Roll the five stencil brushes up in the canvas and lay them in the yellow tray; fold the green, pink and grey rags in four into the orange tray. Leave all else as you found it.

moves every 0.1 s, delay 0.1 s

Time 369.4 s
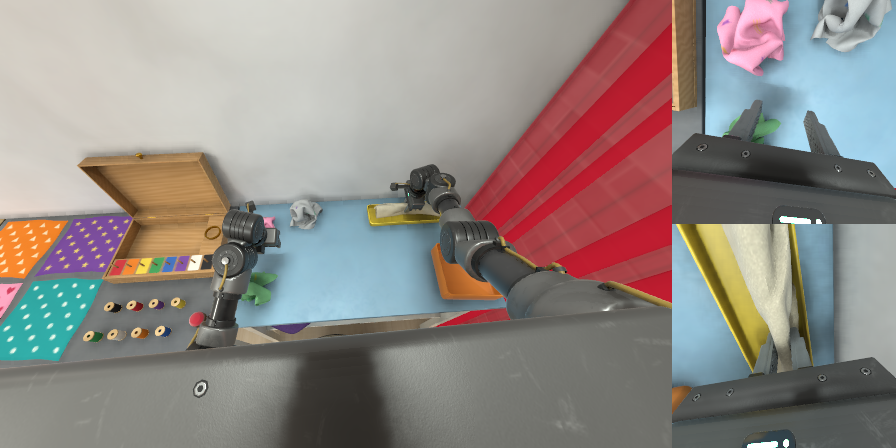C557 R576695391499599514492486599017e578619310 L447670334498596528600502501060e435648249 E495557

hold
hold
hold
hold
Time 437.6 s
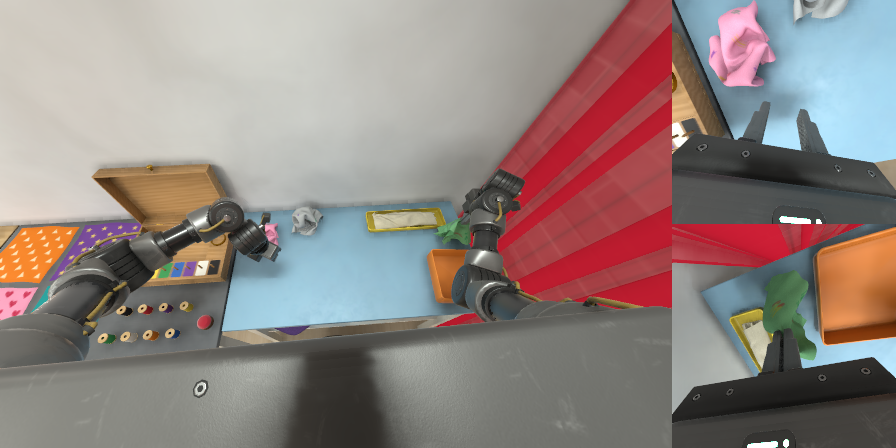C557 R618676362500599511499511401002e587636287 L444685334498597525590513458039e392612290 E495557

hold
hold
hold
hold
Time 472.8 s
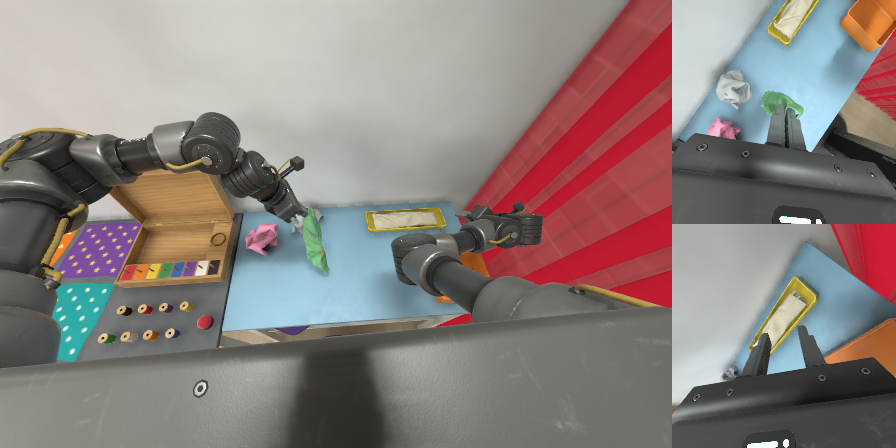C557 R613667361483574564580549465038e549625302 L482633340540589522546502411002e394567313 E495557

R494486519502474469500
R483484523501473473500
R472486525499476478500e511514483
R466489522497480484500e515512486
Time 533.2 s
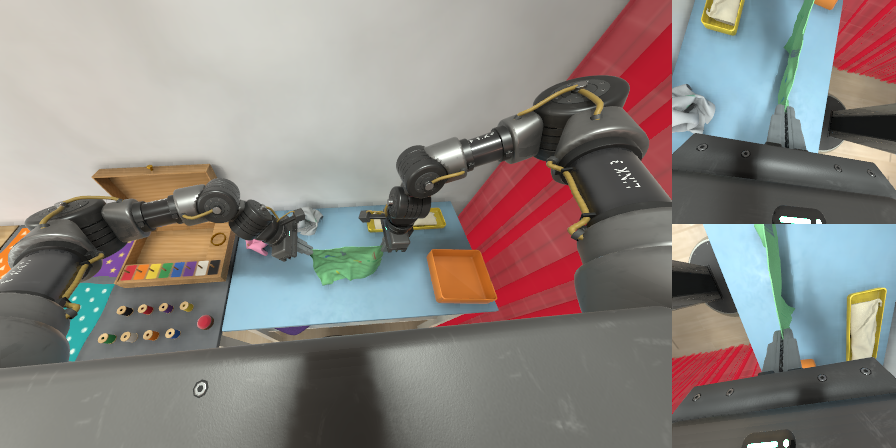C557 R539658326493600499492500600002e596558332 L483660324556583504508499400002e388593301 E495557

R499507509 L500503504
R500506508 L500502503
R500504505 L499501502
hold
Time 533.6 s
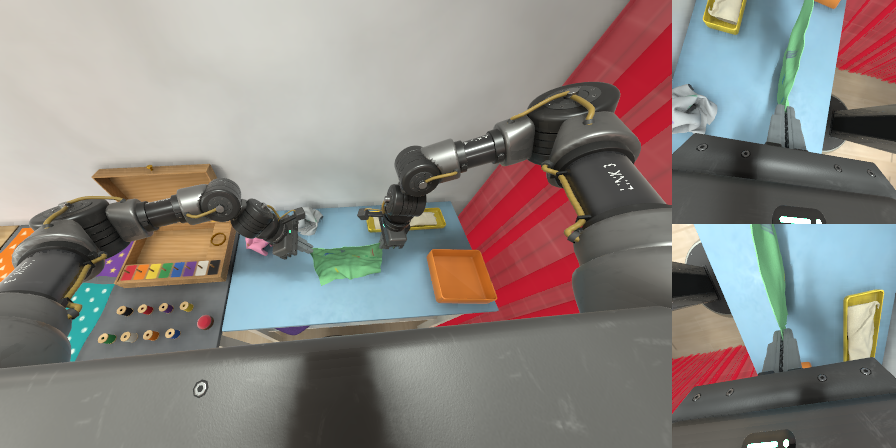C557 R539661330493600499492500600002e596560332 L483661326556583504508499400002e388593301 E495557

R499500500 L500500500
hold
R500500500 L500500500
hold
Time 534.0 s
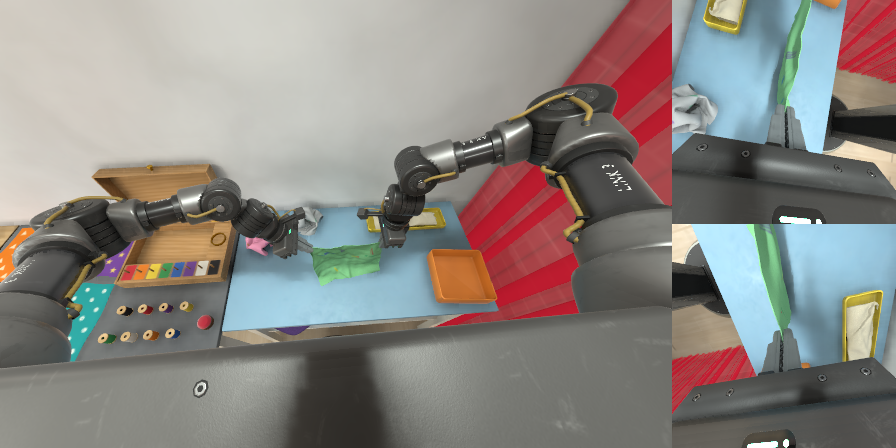C557 R538661330493600499492500600002e596561332 L483661326556583504508500400002e388593301 E495557

hold
hold
hold
hold
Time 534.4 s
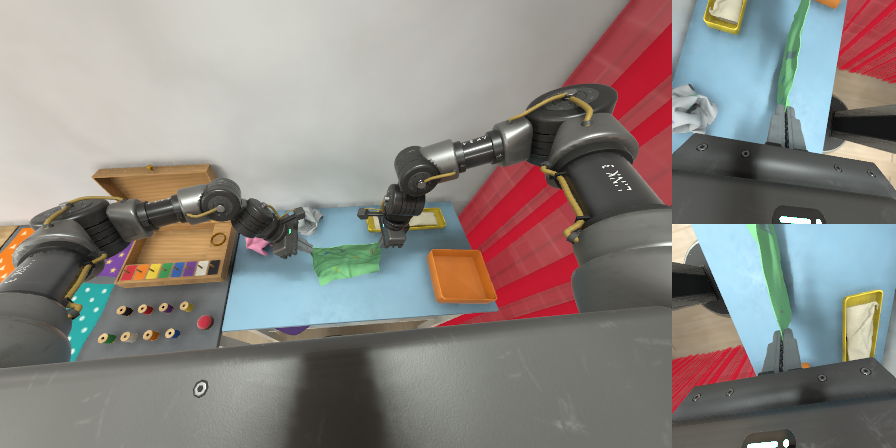C557 R538661330493600499492500600002e596561332 L483661326556583504508500400002e388593301 E495557

hold
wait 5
R500500501 L500500501
R500500502 L500500502
R499501505 L500501505
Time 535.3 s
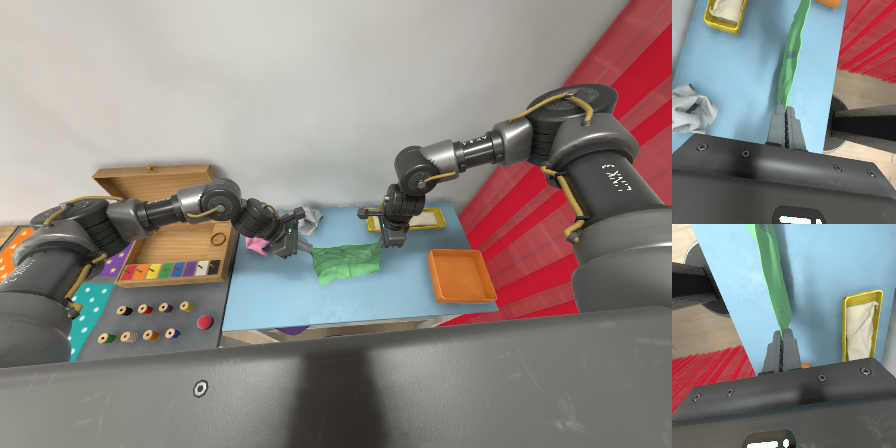C557 R539661331493600499492500600002e596561332 L483661327556583504508500400002e388593301 E495557

R499502509 L499502509
R499503513e498498501 L499503513
R499503517e497499501 L499503516
R499503519e496501501 L499503518
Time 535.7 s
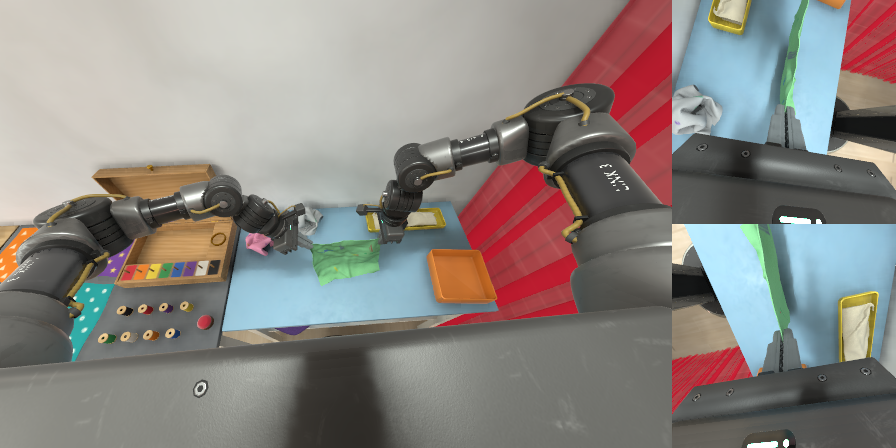C557 R538662335493600499492500600002e595561332 L483663331556583504508499400002e389593302 E495557

R499504518e494500502 L499504519
R498504519 L498504519
R498504519 L498504518
R498504519 L498504519
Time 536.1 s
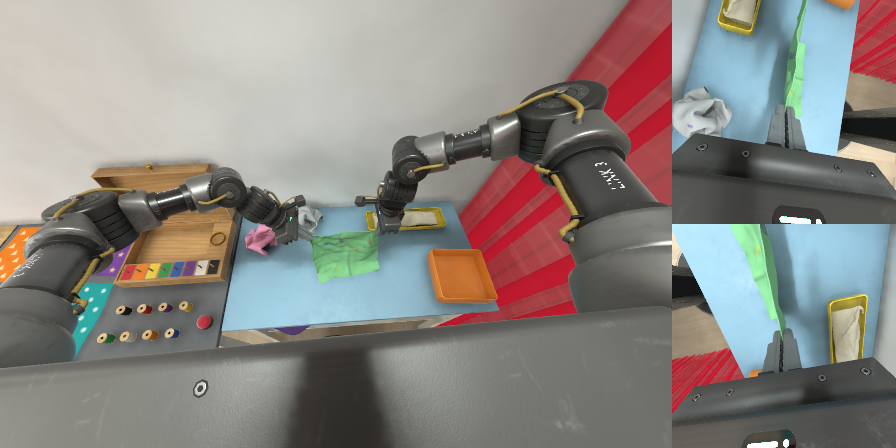C557 R537663343493600499492500600002e592560333 L482663339556583504508499400002e392592304 E495557

R499505517 L499505518
R499507516501500501500 L499507517501500501500
R499510516500500503500 L499509516501500502500
R499512515500500503500 L499511514500500502500
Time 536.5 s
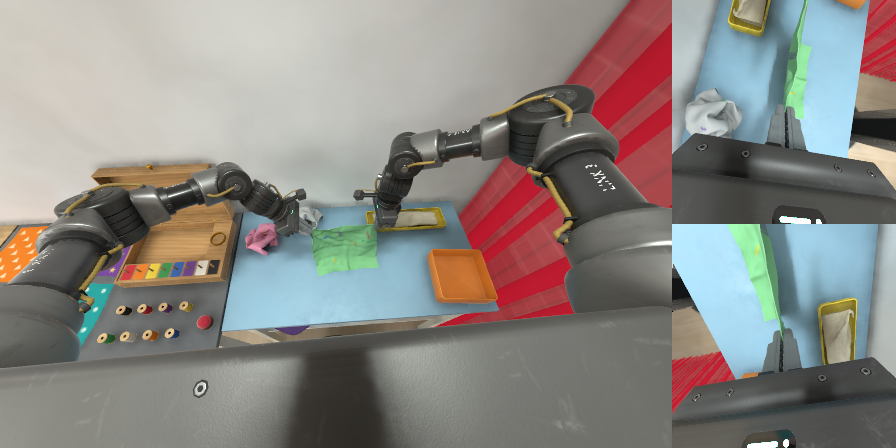C557 R537666350492600499492500600002e590562333 L482666346555583504508500400002e396592307 E495557

R498513515500500504500 L499512514500500503500
R498514513500500504500 L499514513500500503500
R498513513500500504500 L499515513500500503500
R498514512500500504500 L499515513500500503500e516499505
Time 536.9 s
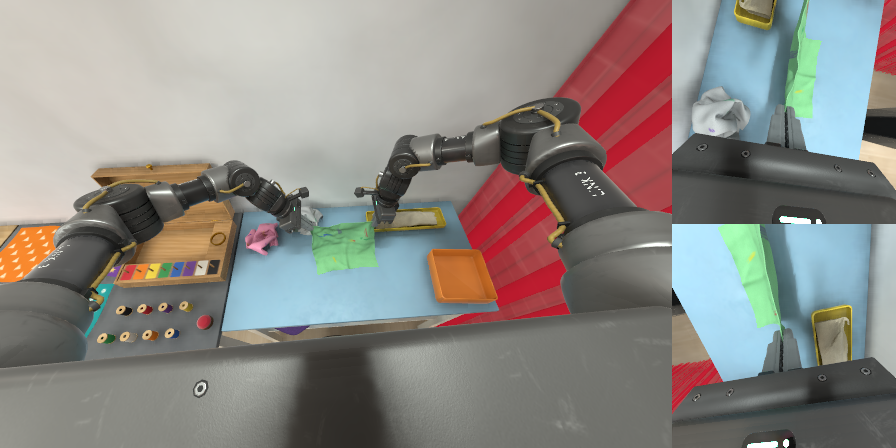C557 R536672356487599498492501600002e590567333 L481672352552585504508500400002e402592309 E495557

R499514512500500504500 L499514512e516499506
R499515512500500504500 L498515512500499502500
R499515511500500504500 L498516511500499503500
R498515511500500503500 L499515511
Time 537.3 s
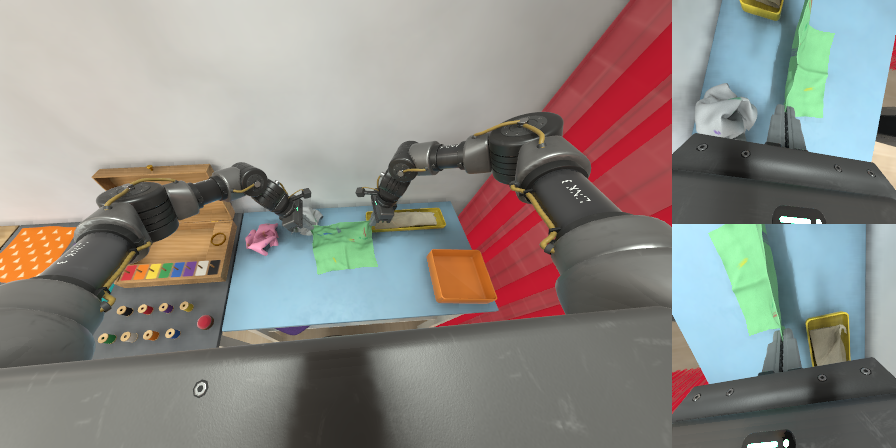C557 R535678362481598498492500600002e588572332 L481679358549587504508500400002e409593312 E495557

R498515510501500503500 L499515510500500502500
R499513508501500503500 L499512508
R500509506 L499509506500500501500
R500505504500500501500 L499505504
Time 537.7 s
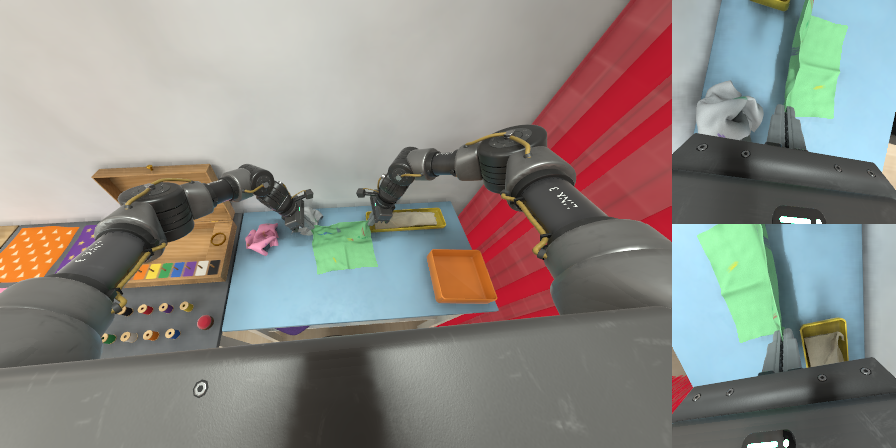C557 R535684366477597499492500600002e586578331 L480684361547588504508500400002e416595313 E495557

R499502502 L500503502
hold
hold
R500500500
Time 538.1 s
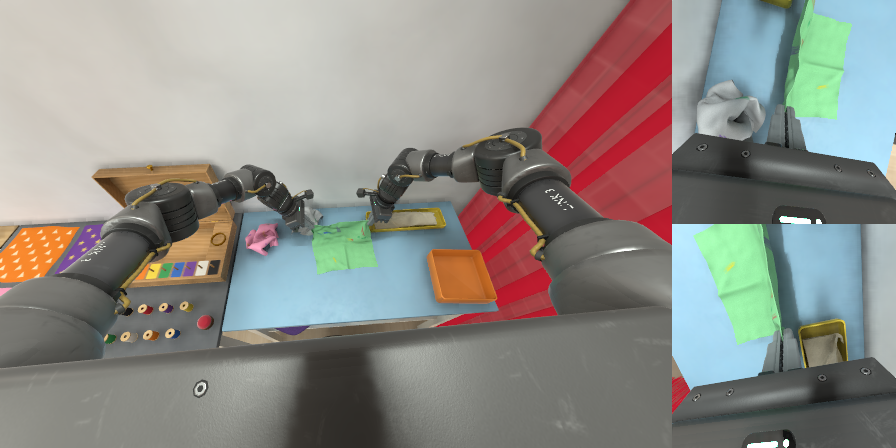C557 R535685366476597498492500600002e585579331 L480686362547588504508500400002e418595313 E495557

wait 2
R500500499 L500500499
R500500498 L500500498501500501500
R501501496502500501500 L501501495502500501500
R502502493504500501500 L502502491504500501500
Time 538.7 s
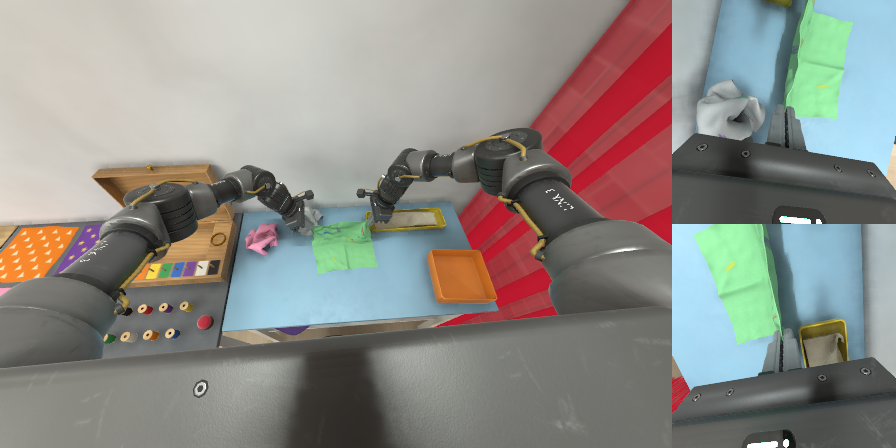C557 R535686366476597499492499600002e585579331 L480686362546589505508501400002e418596313 E495557

R503504489506499501500 L503504487506500502500
R503505487508499501500 L503505485508500502500
R503506485509499501500e519503494 L504506483508499502500
R503507485509499501500e517503494 L504506484508499502500
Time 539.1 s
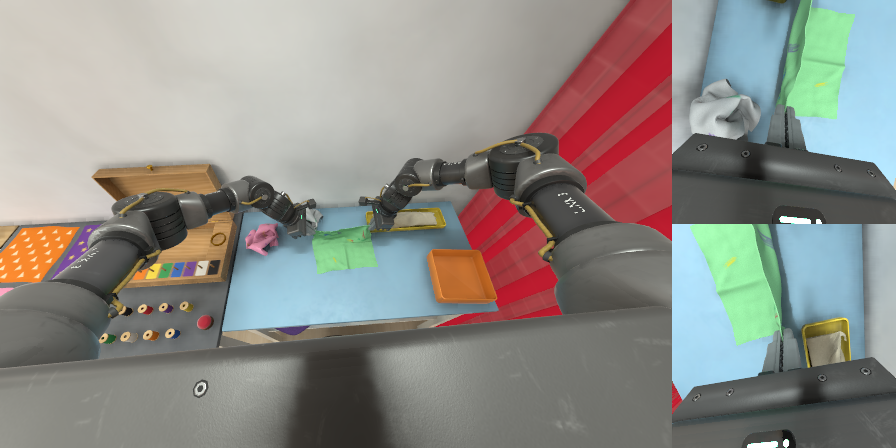C557 R536687362475596508491490599002e592580329 L481688357544589513509510401002e411598310 E495557

R503507486509499501500 L504507484509499502500
R503508486510500501500 L504508485510499501500
R503509486510500501500 L503509484510499501500
R503510486510499501500 L503509484510500501500
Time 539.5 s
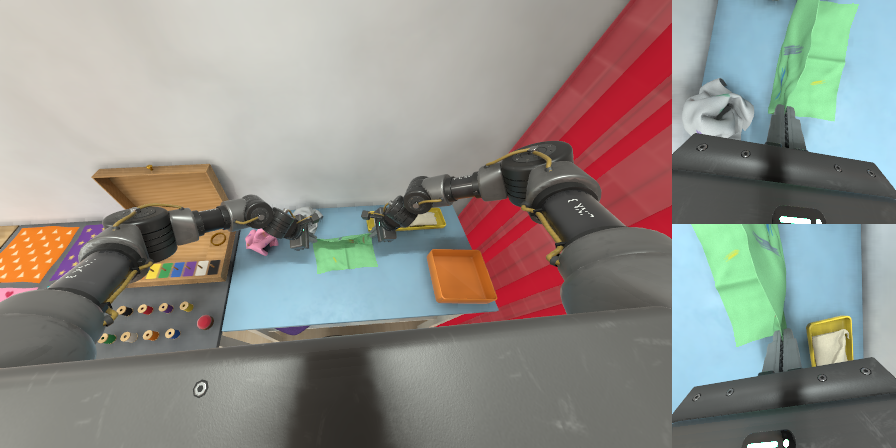C557 R537691355474594521491476597002e599583326 L483691350541588525510523403002e406603305 E495557

R503509486510499501500 L503509484510500501500
R503509486510499501500 L504509484509499500500
R503510487510499501500 L504509485509499500500
R503511488510499502500 L503511485509499501500e497513487
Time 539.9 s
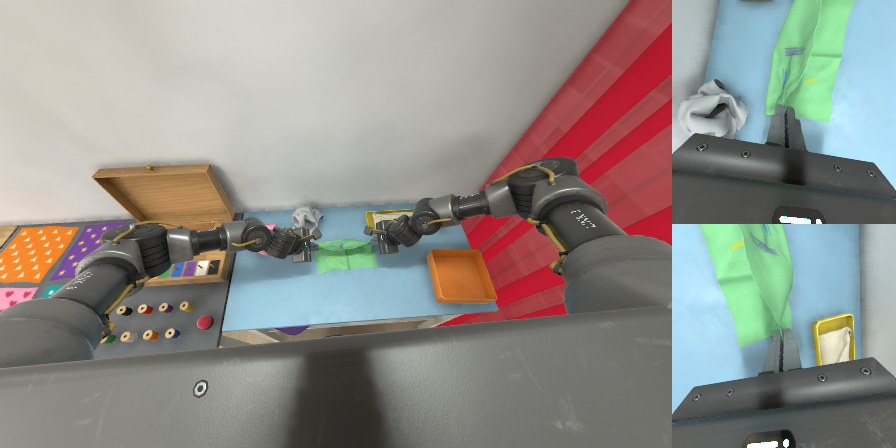C557 R538695350472590534489462592002e604588322 L485695343540584537510536407002e402609299 E495557

R502512489509500502500e513523482 L503512486510499501500e499513488
R502513489509500501500e511524481 L503513487510500501500e500515487
R503513489509500501500e507522483 L503513487509500501500
R502513490509499501500e506522482 L503512488508499501500
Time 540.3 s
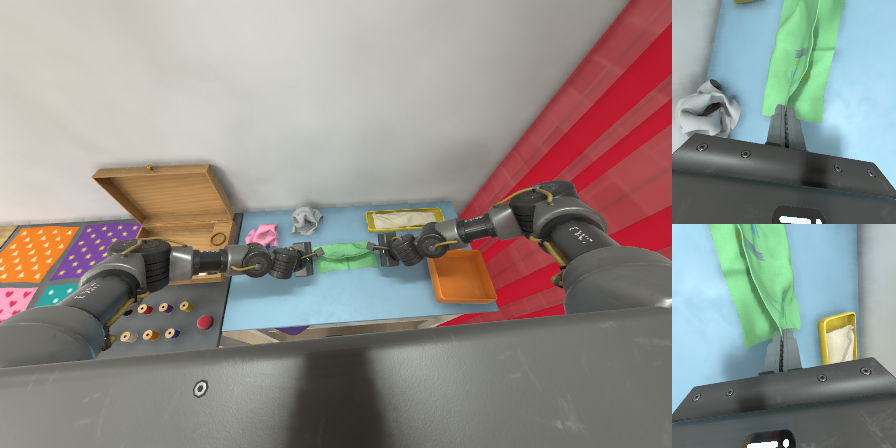C557 R539700345470584545490450586002e609597315 L486700338538579548510549413002e401615293 E495557

R502514490509499501500e506525479 L503514488509499501500
R502514491509500501500e504525480 L502515488509500501500
R503513492508500501500e502524480 L501514490509500501500
R502513493508500501500e501523480 L502513492508499501500
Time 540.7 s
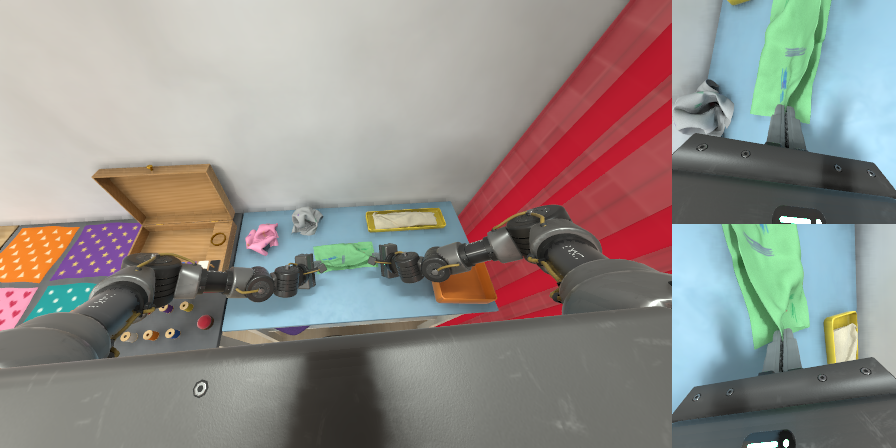C557 R540706341469578555490440580002e611606308 L487706333537573558509559420002e403621288 E495557

R501511495507500501500e498519484 L502512493507499500500
R500509496505500501500 L501510495506500500500
R500505498503500501500 L501506497504500500500
R500503499
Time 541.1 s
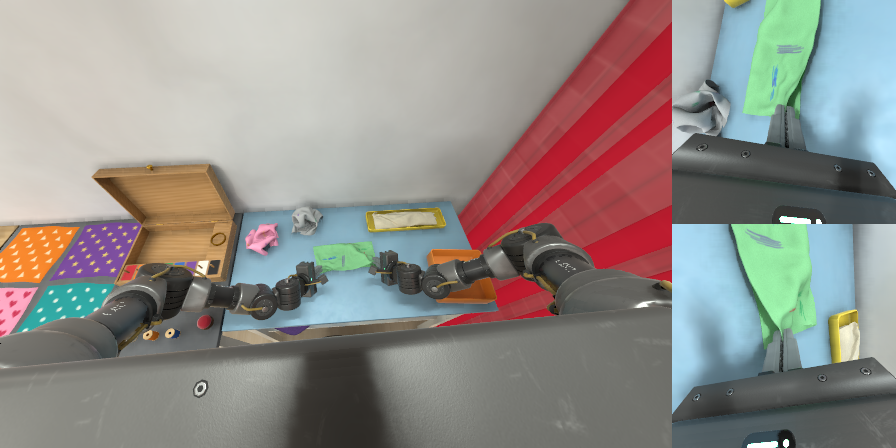C557 R541710339468573561490434574002e610614301 L487710330536567565510566426002e407627284 E495557

L500501500
hold
hold
hold
R500498500500500500522 L500498500500500501522
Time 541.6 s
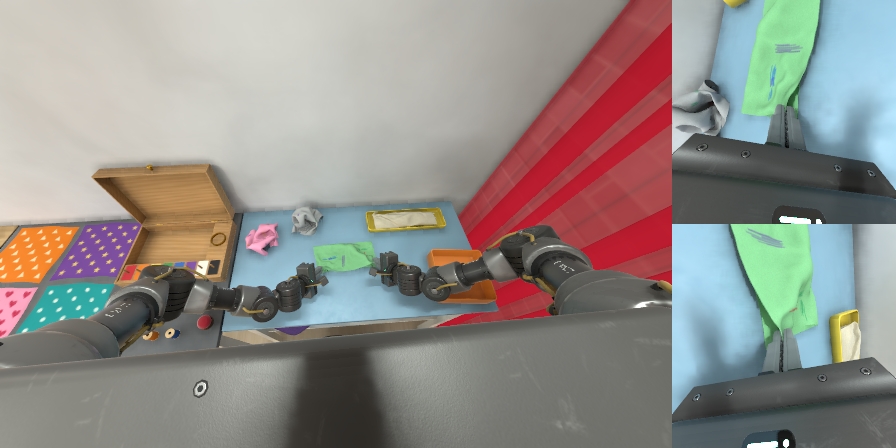C557 R541711339468572561491433574002e610615301 L487711330536567565510567426002e408628283 E495557

R500496500 L500496500
R501493499 L499494499
R501492498 L498493497
R501493497 L498493497
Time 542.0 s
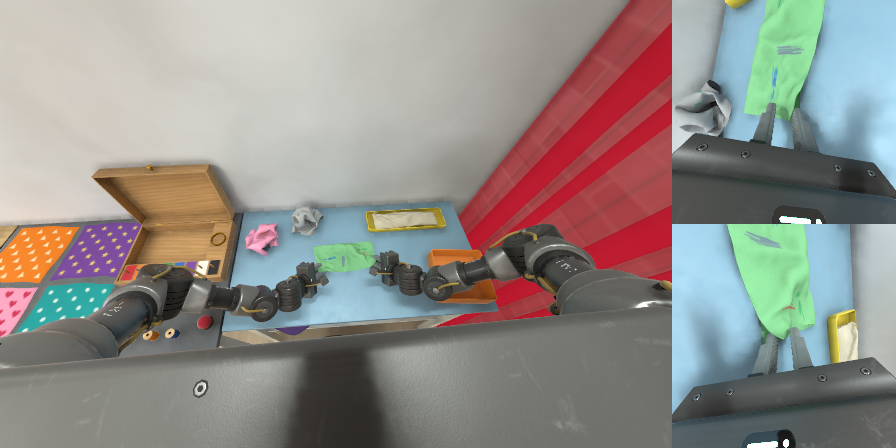C557 R541709339468572561491433574023e611614301 L487709330535567565509567426024e408627283 E495557

R501495498 L499494497
R502492496 L498492496
R503487494500500500504 L497489494500500500504
R504484493 L496486492
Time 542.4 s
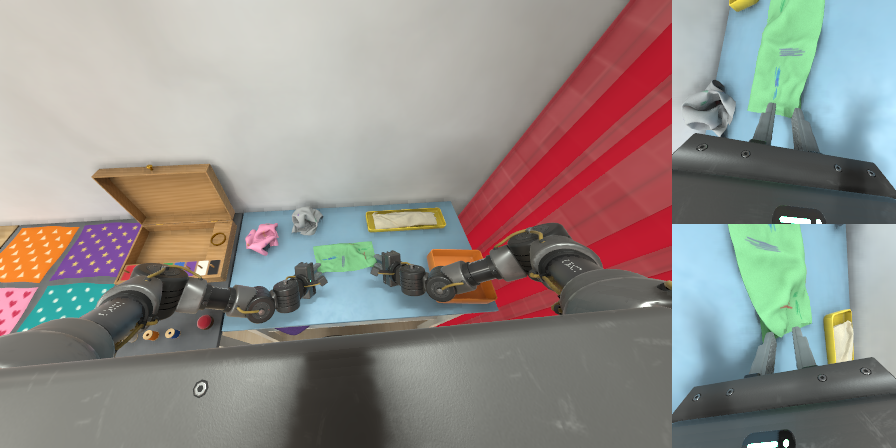C557 R542705337468572561491433574024e613613301 L486706328535567565509567426024e405626283 E495557

R504484493500500500506 L496484491501500499503
R504485492 L496485492
R503486493e513498490 L496487493500500500500
R502490495 L497490495
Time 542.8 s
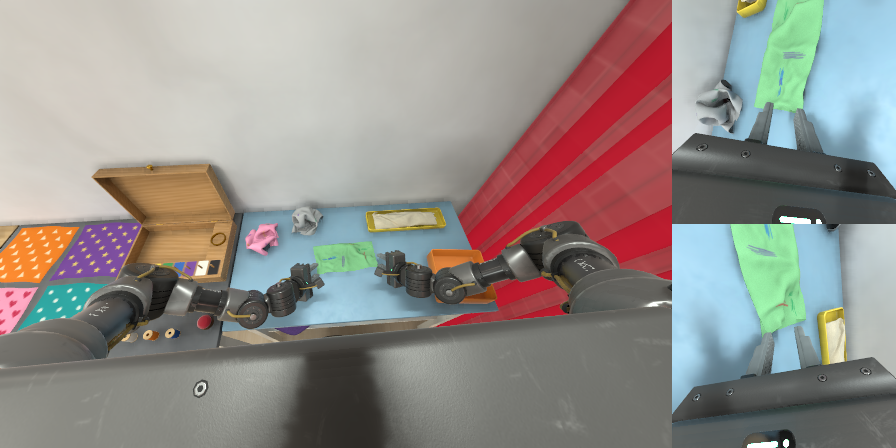C557 R543699334468572561491433574030e618610300 L485699325536567565510567426030e401624283 E495557

R502495497 L498494498
L499498499
R500499501
hold
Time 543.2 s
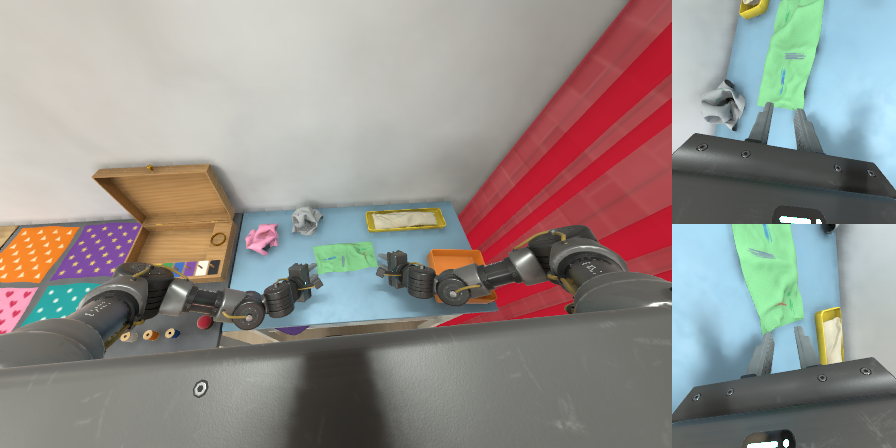C557 R544697333468572561491433574030e621610297 L484697324535567565509567426030e399623283 E495557

hold
hold
R500500500500501500500 L500499500499499500500
R500500501498503501500 L497498501498498499500
R500500502496506502503 L494497502497497498500e495495503
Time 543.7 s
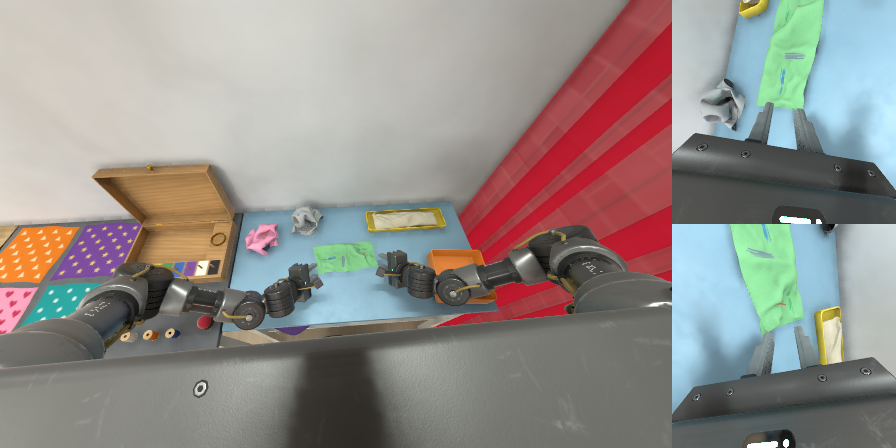C557 R544697333468572561492434574030e621610297 L484697324535568565510566426030e399623283 E495557

R500500503494508503500 L491496502495495497500
R500500503493510504500 L489494502493493496500
R500500504492511505500 L487493503492491496500
R500500504491512505500 L487492503491491496500
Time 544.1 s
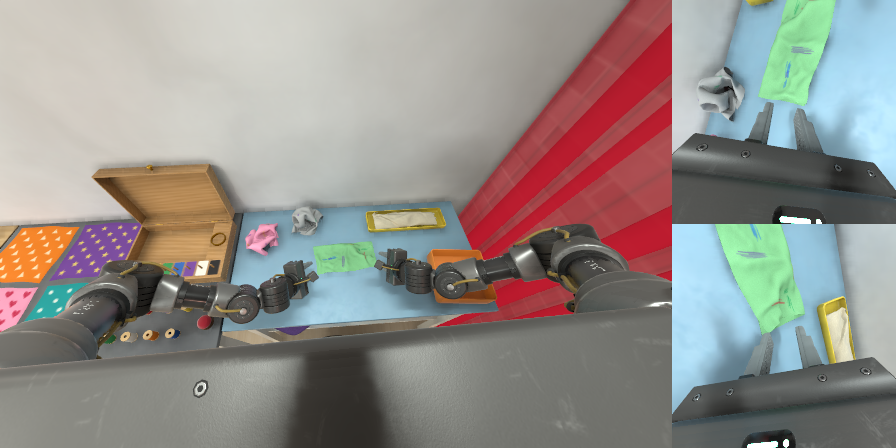C557 R544697334472576558505440580033e621609298 L480695324533571562520559422030e395621283 E495557

R500500505491513505500 L487492503491491496500
R499501504491513504500 L487492503491491496503
R499501504492512504503 L487493503491491495500
R499500504492512505500 L486492503491491495500
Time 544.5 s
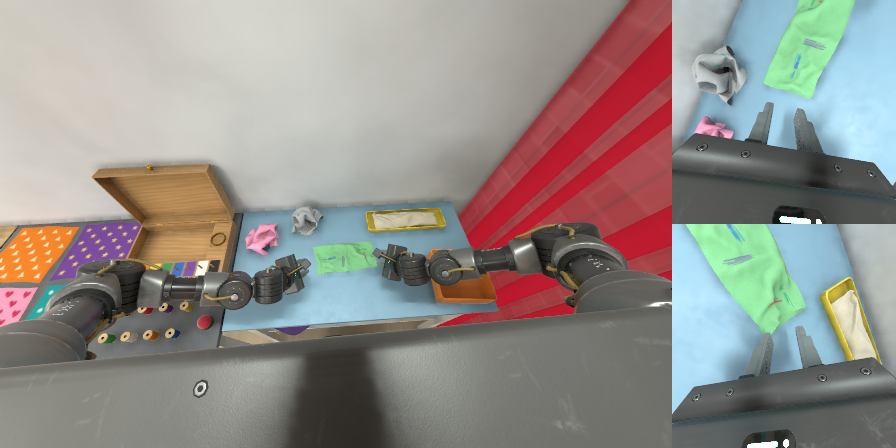C557 R544697336477582553524452584033e620608299 L474692326529577557534547419033e389617282 E495557

R500500504491512505500 L485492503491491495500e488488502
R500500504491512505500 L485492503490491495500
R499500504491512505500e494498506 L486492503490491496500
R499501504491512505503e493499507 L487493503491491496500
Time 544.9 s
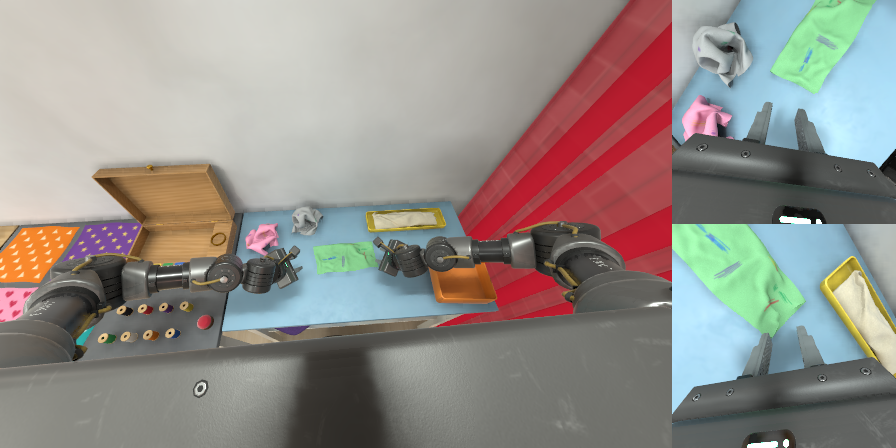C557 R544697338479586547542465584036e619608300 L468688327528582550548533419033e384613283 E495557

R499500505491513505500 L487494503492491496500
R499501503491513504500 L487495504492490496500
R499501504491513504500 L487496506492489497500
R499502504492513504500 L487499507492489498500
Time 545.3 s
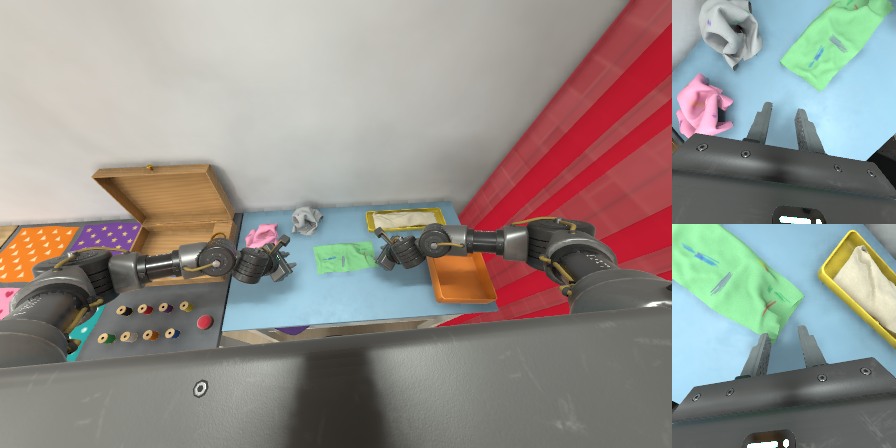C557 R543697340481590539559479578039e617608302 L463686329526586544561521423033e382609283 E495557

R499504505493513503500 L488501507492489499500
R498506504493513503500 L488502508493488500500
R498507505493514502500 L488503509493488500500
R499507505493514502500 L488503508494488500500
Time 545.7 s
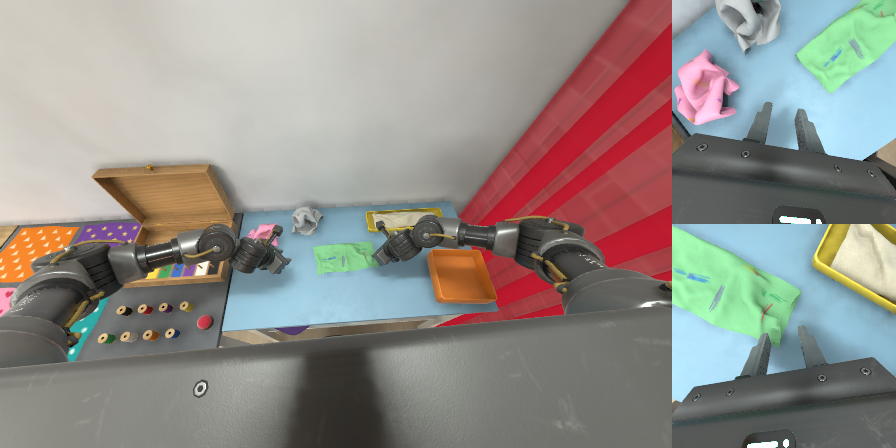C557 R543699342484593532574490566039e613610303 L457686332521590539573512433033e382608286 E495557

R499507505493514501500 L488503508494488500500
R499508504493514501500 L488503507493488501500
R498508504494514501500e486503505 L488503508493488500500
R498508504494514502500 L488503508494488500500
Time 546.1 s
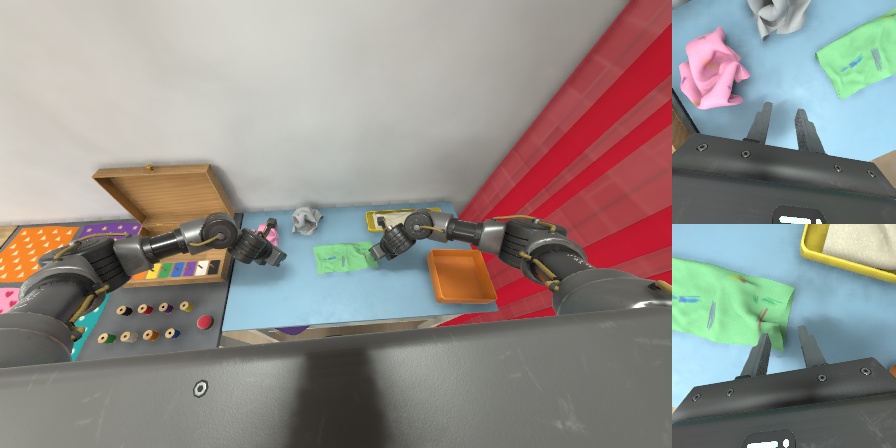C557 R542703344488596526587498550039e608613305 L452688335514593533584506446033e385607289 E495557

R498508505493514501500 L488503508494488500500
R498508504493514501500 L488503508493488500500
R498507504494514501500 L489503507494489500500
R499507504494513501500 L490503506495490500500
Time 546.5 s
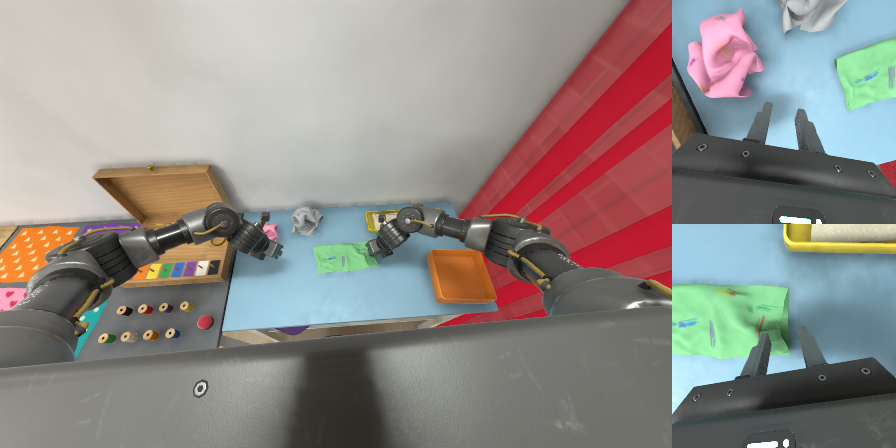C557 R541706346490598519595503531039e601615307 L447689339510596526592501462033e387606291 E495557

R498506503495511501500 L493502504496492501500
R499504503496508501500 L495501504497494501500
R499503502498505501500 L497500502498497500500
R500501502499503500500 L498500501
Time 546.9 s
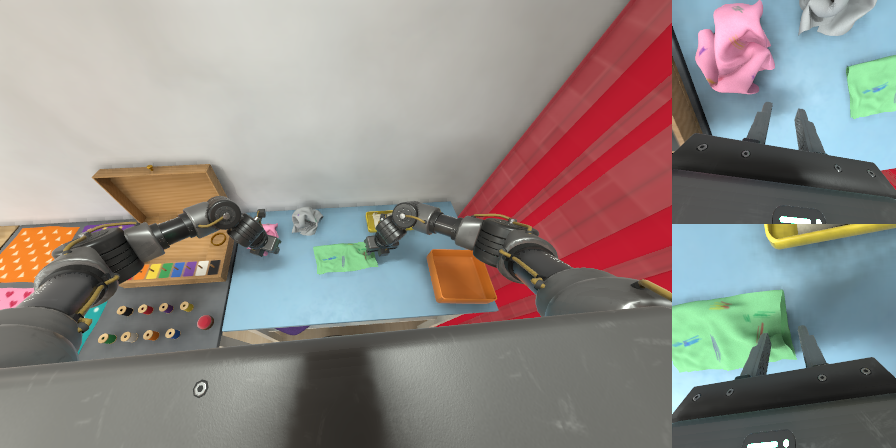C557 R541709347491599513598507517039e596616307 L444690340507597522596500472033e389606293 E495557

hold
R500499500500500500500
hold
hold
R500501499
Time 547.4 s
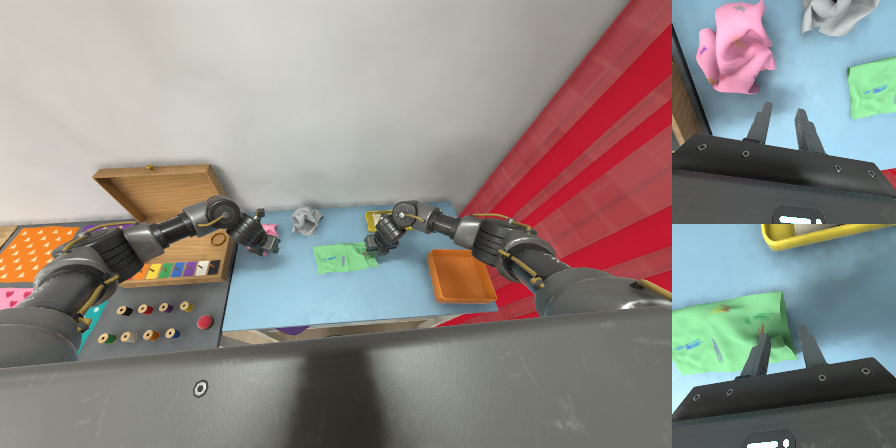C557 R541709347491599513599507515039e596616308 L444690341507597521596499472033e389606293 E495557

R500502498500500500503
R500504495
R500506493
R499509493
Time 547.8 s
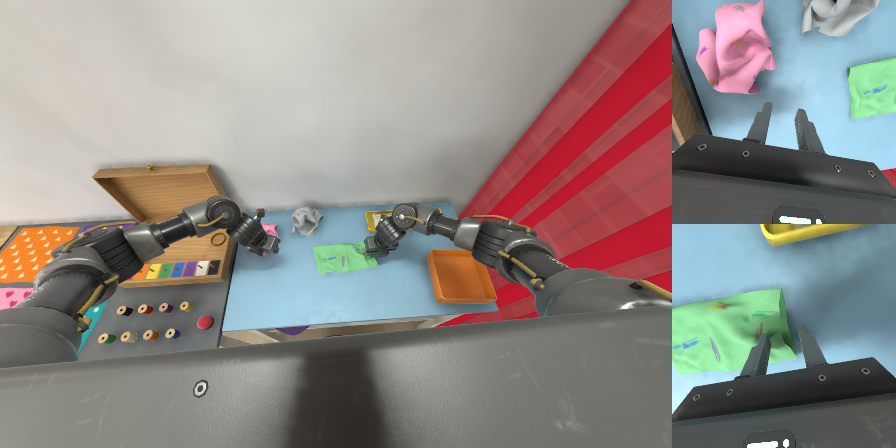C557 R541710346491599513599507515042e596617307 L444690341507597521596499472033e389606293 E495557

R499510495
R500508497
R500504500
hold
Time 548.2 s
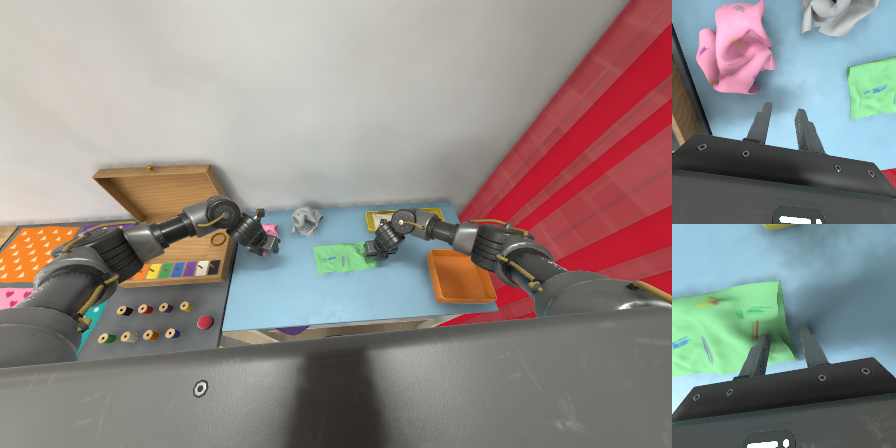C557 R541714344491599513599507515042e595619305 L444690341507597521596499472033e389606293 E495557

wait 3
R500501500
R500502500
R499503500
R499502500500500500494
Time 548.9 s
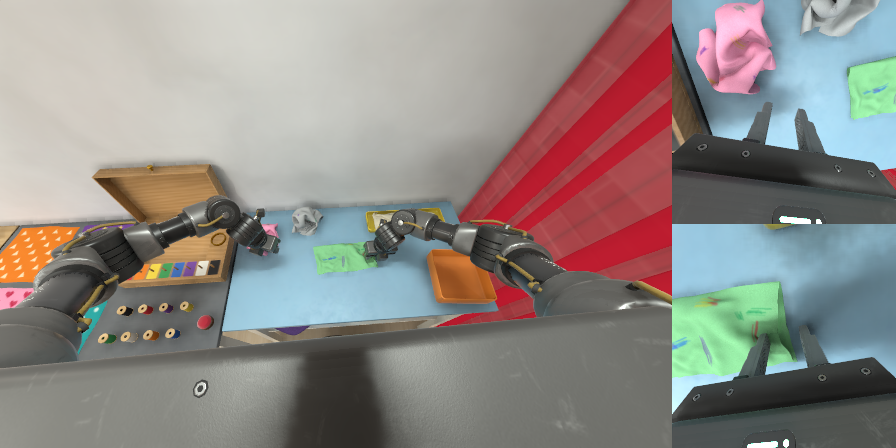C557 R540714344491599513599507515042e595619305 L444690341507597521596499472033e389606293 E495557

R497502500
R496502499500500500488
R495502499500500501500
R494502499500500501481
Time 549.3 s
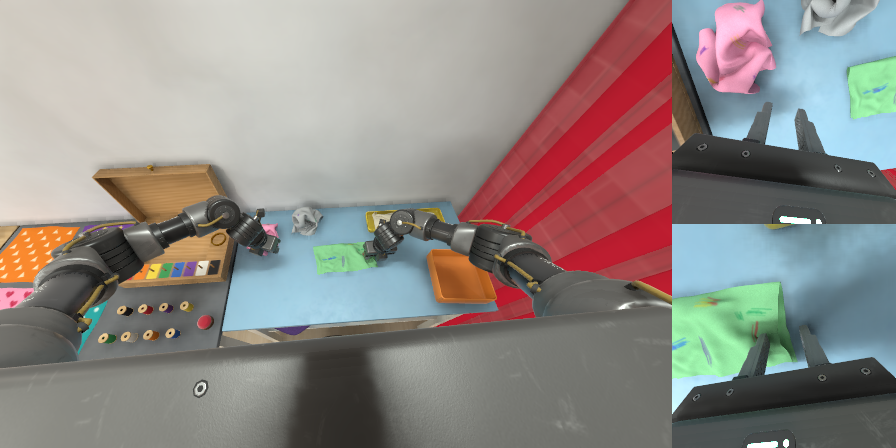C557 R540714345492599513599506515043e594619306 L444690341507597521596499472033e389606293 E495557

R492501499
R493501499500500502483
R496501499500500501500
R496501499500500500491
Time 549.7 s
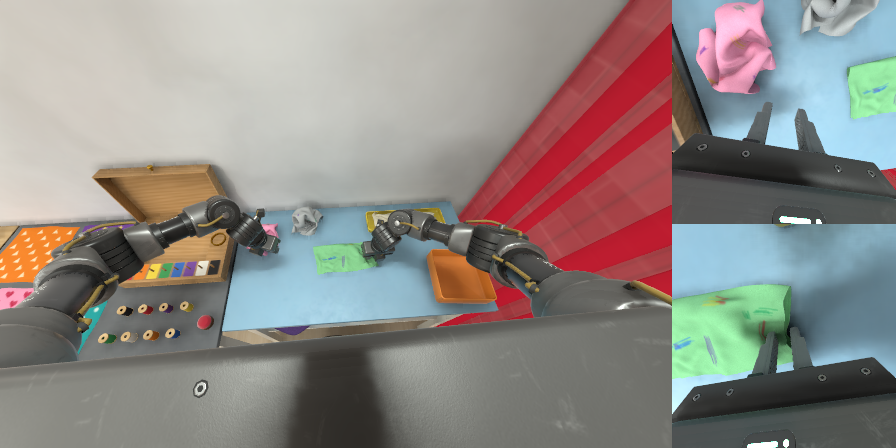C557 R538714344492599513599507515017e593620306 L444690341507597521596499472033e389606293 E495557

R492501499500500500491
R494502499500500500495
R495501499
hold
